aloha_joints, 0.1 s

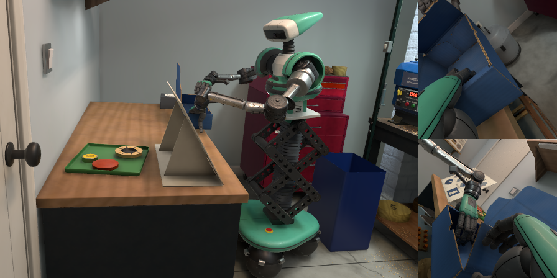R joints 27 67 -31 121 114 -30 -53, 460 -113 954, 30 51 -81, 33 74 58, 43, tips 15 18 124, 21 74 124, 4 78 125, -13 78 122, -28 82 110. L joints 57 39 -50 84 93 -75 -64, 519 118 846, 4 -6 -100, 6 100 -5, 96, tips 15 34 109, 21 -127 110, 4 -127 111, -12 -128 108, -30 -123 86. Torso joints 238. Base. Camera 854 1798 1303, -22 -93 -28, -98 20 8
[0.991, 0.681, -0.878, 1.469, 1.618, -1.314, -1.124, 1.00, 0.015, 0.034, 0.109, 0.021, -0.127, 0.110, 0.004, -0.127, 0.111, -0.012, -0.128, 0.108, -0.030, -0.123, 0.086, 0.479, 1.178, -0.541, 2.110, 1.995, -0.527, -0.929, 0.45, 0.015, 0.018, 0.124, 0.021, 0.074, 0.124, 0.004, 0.078, 0.125, -0.013, 0.078, 0.122, -0.028, 0.082, 0.110, 0.238, 0.000, 0.000, 0.000]

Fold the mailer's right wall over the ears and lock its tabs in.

[0.982, 0.677, -0.890, 1.456, 1.601, -1.305, -1.136, 1.00, 0.015, 0.034, 0.108, 0.021, -0.127, 0.110, 0.004, -0.128, 0.110, -0.012, -0.128, 0.107, -0.030, -0.123, 0.086, 0.658, 1.027, -0.646, 1.976, 1.914, -0.761, -0.937, 0.69, 0.015, 0.005, 0.124, 0.022, 0.094, 0.124, 0.004, 0.089, 0.125, -0.013, 0.089, 0.122, -0.027, 0.089, 0.110, 0.237, 0.000, 0.000, 0.000]
